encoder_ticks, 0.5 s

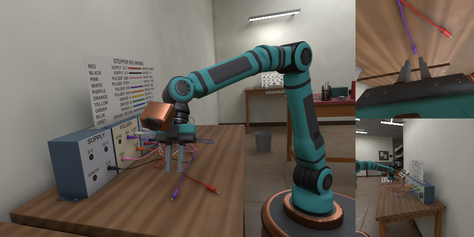R joints -63 11 92 23 59 -56, 345 728 71, -16 44 -88, -94 -33 0, 22. Camera 3 1161 310, 58 -80 -18, -81 -57 -9
1330,2174,3098,2314,2715,1415,22

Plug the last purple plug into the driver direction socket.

1350,2164,3193,2540,2578,1228,22
